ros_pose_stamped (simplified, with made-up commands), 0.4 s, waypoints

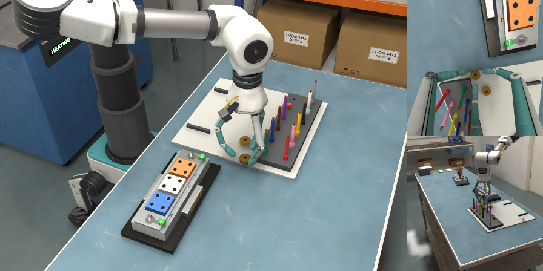R 588 -264 38, 0 0 -100, -78 62 0, 43, tips 0 -28 200, 25 14 199, -24 14 199. Base. Camera 868 -935 754, -37 64 -67, 89 46 -5
pose: {position: {x: 0.5878, y: -0.2638, z: 0.0384}, orientation: {x: 0.433, y: -0.901, z: -0.001, w: 0.001}}
gripper: {position: 0.0433}
thumb: {thumb_x: 0.0000, thumb_y: -0.0280, thumb_z: 0.1997}
index: {index_x: 0.0245, index_y: 0.0140, index_z: 0.1993}
middle: {middle_x: -0.0241, middle_y: 0.0140, middle_z: 0.1993}
base: {forward: 0.0000, left: 0.0000, turn_left: 0.000}

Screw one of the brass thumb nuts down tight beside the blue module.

pose: {position: {x: 0.5878, y: -0.2638, z: 0.0324}, orientation: {x: 0.432, y: -0.902, z: -0.001, w: -0.001}}
gripper: {position: 0.0422}
thumb: {thumb_x: 0.0000, thumb_y: -0.0265, thumb_z: 0.1997}
index: {index_x: 0.0236, index_y: 0.0136, index_z: 0.1993}
middle: {middle_x: -0.0233, middle_y: 0.0135, middle_z: 0.1994}
base: {forward: 0.0000, left: 0.0003, turn_left: 0.000}
